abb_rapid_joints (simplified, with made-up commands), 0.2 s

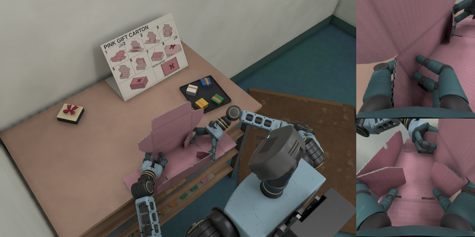R joints 24 46 -35 103 109 -62 21, 443 -76 832, 2 91 -42, 100 -2 0, 112, tips 17 -96 111, 19 94 113, -19 46 131, -19 -48 131. L joints 5 30 -16 112 66 -48 42, 518 90 827, 56 -73 -39, -82 -54 -18, 5, tips 19 7 127, 19 -14 129, -19 -15 130, -19 1 124. Torso joints 602. Base. Camera -102 502 2072, 46 -39 -79, -63 -78 2
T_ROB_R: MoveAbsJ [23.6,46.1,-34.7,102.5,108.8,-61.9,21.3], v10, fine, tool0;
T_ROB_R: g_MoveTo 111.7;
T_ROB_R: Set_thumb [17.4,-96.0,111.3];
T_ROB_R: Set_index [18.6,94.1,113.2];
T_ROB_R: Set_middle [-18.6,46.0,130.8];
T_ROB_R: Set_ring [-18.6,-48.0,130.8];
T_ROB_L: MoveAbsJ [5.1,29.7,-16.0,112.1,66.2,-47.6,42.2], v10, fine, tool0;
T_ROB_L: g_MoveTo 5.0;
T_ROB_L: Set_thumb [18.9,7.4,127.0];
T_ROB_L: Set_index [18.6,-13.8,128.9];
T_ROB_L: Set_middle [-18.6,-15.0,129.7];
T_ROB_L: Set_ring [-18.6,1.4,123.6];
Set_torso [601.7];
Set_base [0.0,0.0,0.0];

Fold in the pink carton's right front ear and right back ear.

T_ROB_R: MoveAbsJ [21.4,47.4,-35.0,105.2,109.4,-57.6,21.7], v60, fine, tool0;
T_ROB_R: Set_thumb [18.3,-94.3,112.8];
T_ROB_R: Set_index [18.6,94.5,112.8];
T_ROB_R: Set_middle [-18.6,55.5,128.4];
T_ROB_R: Set_ring [-18.6,-46.1,129.2];
T_ROB_L: MoveAbsJ [4.6,29.1,-16.5,111.6,64.5,-46.8,43.1], v30, fine, tool0;
T_ROB_L: g_MoveTo 0.0;
T_ROB_L: Set_thumb [18.9,6.5,127.4];
T_ROB_L: Set_index [18.6,-4.2,125.3];
T_ROB_L: Set_middle [-18.6,-4.2,125.7];
T_ROB_L: Set_ring [-18.6,3.9,125.5];
Set_torso [600.1];
Set_base [0.0,-0.1,0.0];
